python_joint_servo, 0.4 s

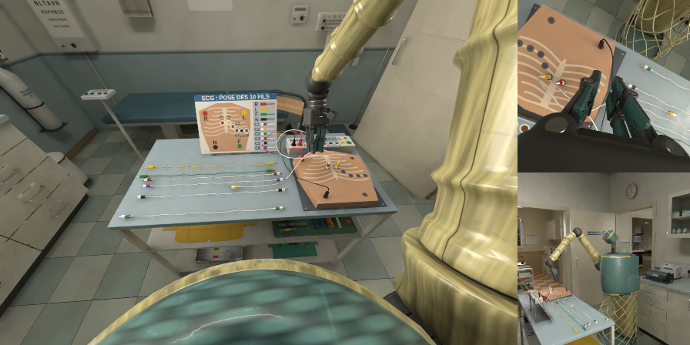R joints 148 6 -3 106 -9 -64 -5, 631 -304 1026, -38 -4 -93, -9 100 0, 21. Torso joints 607. Base. Head -8 47. Camera 129 -10 1455, 68 -9 -73, -14 -99 0
arm.servo_j([2.588, 0.108, -0.056, 1.858, -0.152, -1.113, -0.090])
arm.gripper.move(0.021)
torso.move(0.607)
base.move(0.000, 0.000, 0.000)
head.move(-0.137, 0.820)

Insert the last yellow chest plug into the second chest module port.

arm.servo_j([2.493, 0.127, -0.038, 1.768, 0.106, -1.312, 0.238])
arm.gripper.move(0.020)
